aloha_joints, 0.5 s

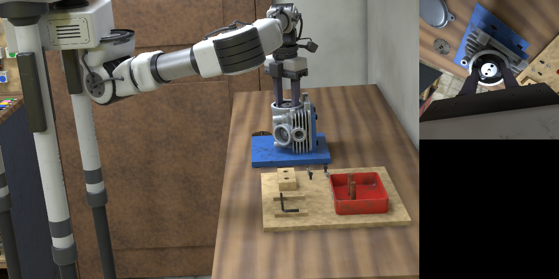R joints 33 103 -85 112 104 -89 34, 649 190 142, 0 0 -100, 72 -70 0, 47. Torso joints 647. Base. Camera 628 -1573 657, -10 94 -32, 99 8 -8
[0.571, 1.798, -1.488, 1.963, 1.809, -1.557, 0.599, 0.43, 0.647, 0.000, 0.000, 0.000]

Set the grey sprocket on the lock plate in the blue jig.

[0.574, 1.835, -1.447, 1.942, 1.859, -1.585, 0.587, 0.43, 0.647, 0.000, 0.000, 0.000]
